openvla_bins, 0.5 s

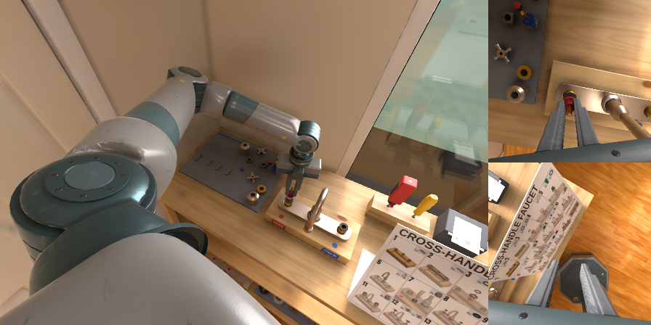R 488 275 300, 1 66 75, -21 73 -65, 40. L 167 103 807, 0 67 75, 98 16 -15, 16. Base. Head 47 48. Camera 815, 0 -67 -75

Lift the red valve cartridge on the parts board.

128 128 128 128 128 128 79 128 136 136 129 128 126 15 128 128 128 128 128
